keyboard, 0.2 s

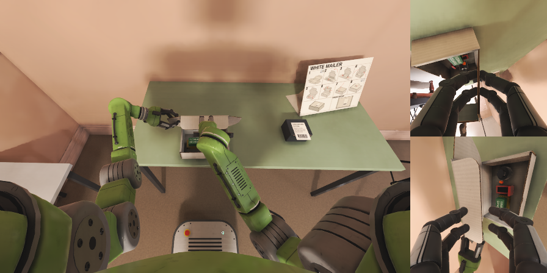R 0 568 403, -9 71 69, -2 70 -72, 37, tips 18 -27 147, 18 26 147, -18 26 146, -18 -26 146. L -147 646 506, 79 58 19, 0 -32 95, 0, tips 18 6 146, 18 -6 146, -18 -4 146, -18 7 146. Base. Head 0 57. Camera 809, 0 84 54, 100 0 0

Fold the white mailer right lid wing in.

R> d47 r21 w27 k5 q5 j8 L> d1
